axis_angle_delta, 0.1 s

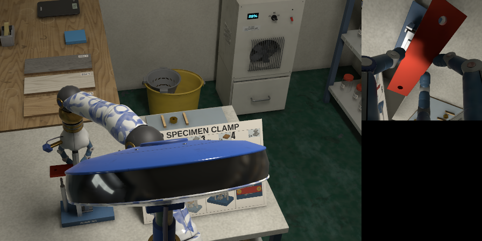R 611 50 203, -4 5 -100, 92 -39 -5, 41, tips 0 -36 147, 19 16 144, -17 17 144. Base. Camera -523 441 1362, 63 -43 -64, -55 -83 2

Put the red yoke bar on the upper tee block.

position: -1.6 -0.7 -0.3; rotation: 0.26 0.66 0.70 0.7; gripper: 2.6; thumb: 0.0 2.0 -0.7; index: -0.7 -1.0 -0.4; middle: 0.7 -1.2 -0.4
base: 0.0 0.0 0.0
